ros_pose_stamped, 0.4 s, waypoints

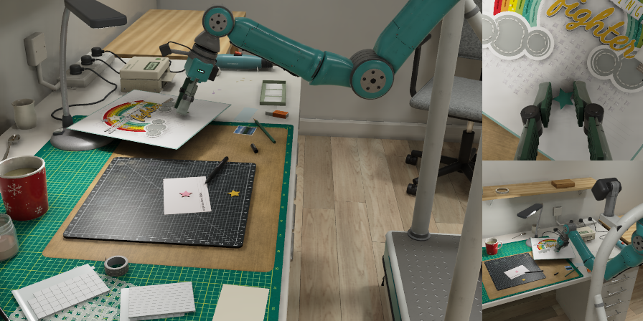R 1014 95 810, 39 15 -91, 35 -94 0, 25. Camera 712 1449 1344, 10 -89 -45, -99 -11 0
pose: {position: {x: 1.0143, y: 0.0947, z: 0.8098}, orientation: {x: -0.961, y: -0.173, z: -0.212, w: 0.038}}
gripper: {position: 0.0248}

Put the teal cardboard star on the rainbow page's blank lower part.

pose: {position: {x: 1.0145, y: 0.0941, z: 0.8033}, orientation: {x: -0.961, y: -0.173, z: -0.211, w: 0.038}}
gripper: {position: 0.0328}
